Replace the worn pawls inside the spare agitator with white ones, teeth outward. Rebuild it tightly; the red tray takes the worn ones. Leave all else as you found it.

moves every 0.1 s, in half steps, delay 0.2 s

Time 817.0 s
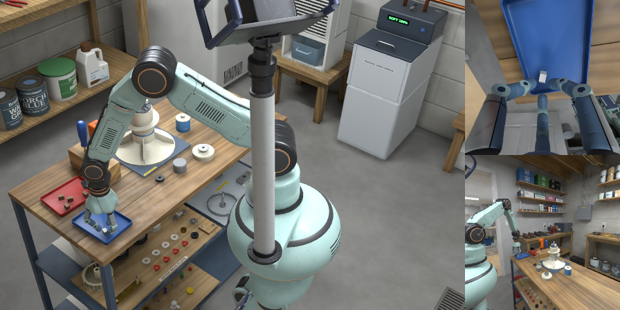C539 R414805536500600500597500525024t500480647i517510647m483510646e459667537

R484518511
R490516509
R490508513
R490500518
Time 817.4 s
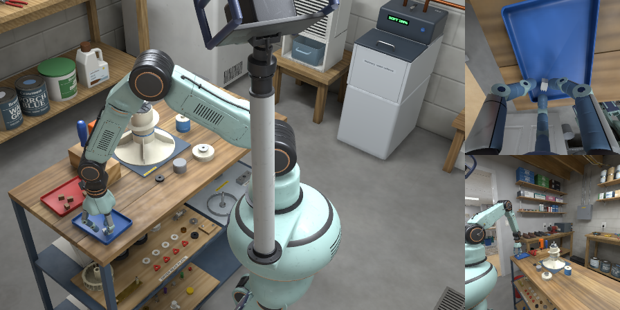C539 R411808538500600500597500525024t500480647i517510647m482510646e457670538

R496494509
R505488498
R514490488
R517494486
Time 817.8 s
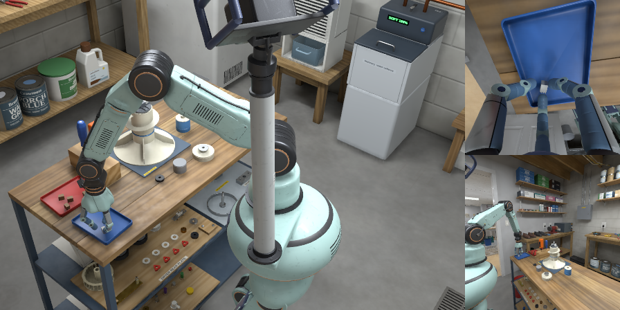C539 R410807540500600500597500525024t500480647i517510647m482510646e457671540

R510498491
hold
hold
hold
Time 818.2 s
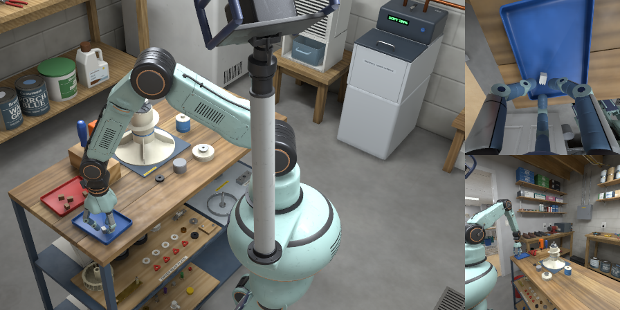C539 R413806538500600500597500525024t500480647i517510647m482510646e458669538

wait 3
R503506499500502500500
R503514497500504500500
R501518498500504500500
R500516500
R500510500
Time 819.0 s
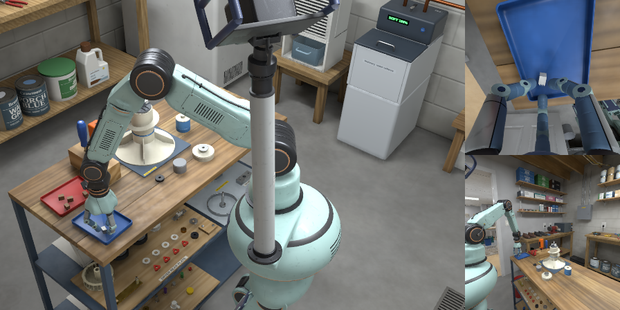C539 R413808538500600500597500523024t500480647i517510647m482510646e458670538

R500504500
hold
Rt500506500i496497500m504498500
hold
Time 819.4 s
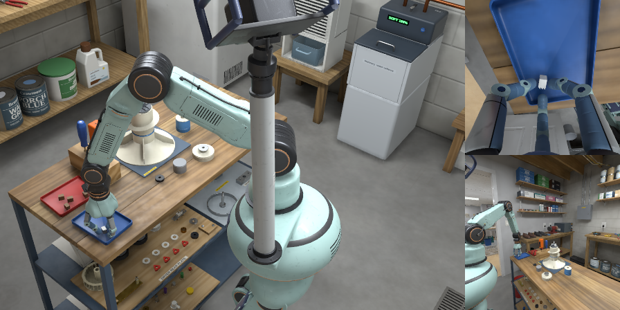C539 R413810537500600500597500522024t500480647i517510647m482510646e457671538

Ri496498500m504497500
Rt500502499i497499499m502498499
Rt500506497i492496496m506496497
Rt500510495i488493493m511494494
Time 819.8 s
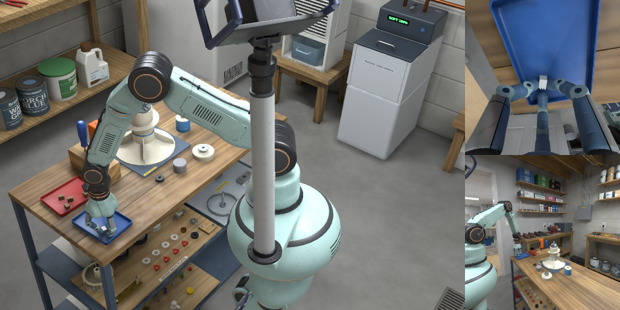C539 R413810537500600500597500522015t500485647i514508647m486508647e457671538

Rt500510495i488491493m511494494
hold
Rt500509496i490489493
Rt500506498i494492496m501499500
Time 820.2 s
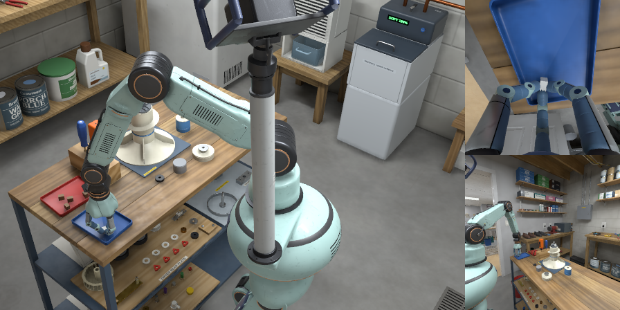C539 R413810537500600500597500522006t500488645i510508646m493504643e457671538

hold
R500498500t500506497i495492496m501500499
R500486500t500505498i496492497m501500500
R502468501t500505497m501500499
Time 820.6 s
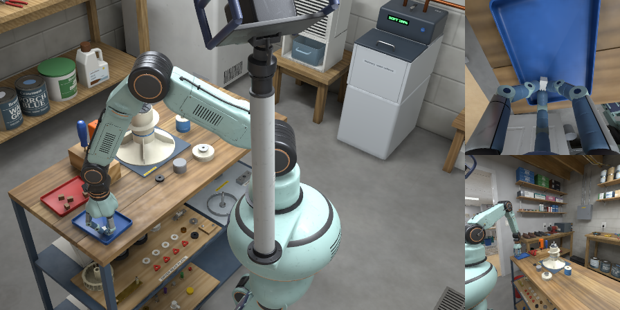C539 R413810537500600500597500522007t500487646i511508646m493504644e457671538

R503446508t500506497i494491496m502499499
R505428519i493491495
R509420545t500507497m502499499
R514418569500498500500t500508496i491491494m503498498
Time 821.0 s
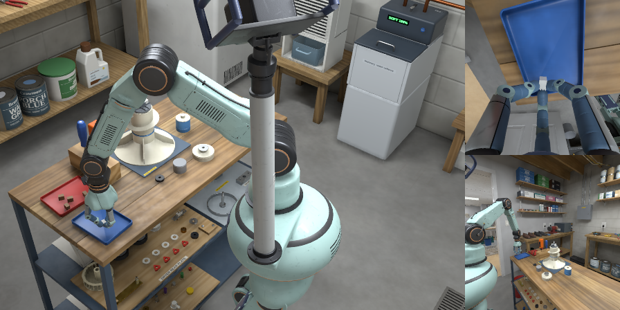C539 R413801539500600500597500523007t500487646i512507646m493504643e460666539

R518422584501496498500t500509495i490490493m505498497
R518428590501494498500t500510495i489489493m505497497
R519432593
R519434593501496498500
